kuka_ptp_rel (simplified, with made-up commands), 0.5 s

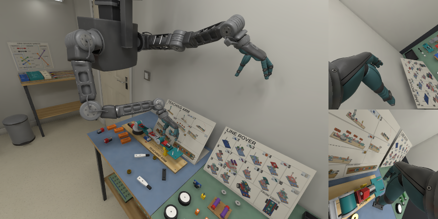R joints 17 16 -52 98 -11 -72 30, 486 -47 1011, 10 -29 -95, 94 34 0, 39, tips 15 10 125, 15 84 126, 6 43 74, -10 40 66. L joints 95 -7 -63 27 34 -73 27, 789 54 1452, 14 25 -96, -99 2 -14, 96, tips 15 12 123, 21 -106 124, 4 -106 125, -13 -107 122. Torso joints 623. Base. Camera 771 -719 1591, -40 78 -47, 86 50 10

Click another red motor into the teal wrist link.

R: PTP_REL {A1 3.74, A2 -15.46, A3 -1.02, A4 -17.88, A5 -15.91, A6 -20.28, A7 17.97}
R: GRIP(41.5)
L: PTP_REL {A1 0.09, A2 -0.16, A3 0.03, A4 -0.31, A5 0.02, A6 0.11, A7 -0.07}
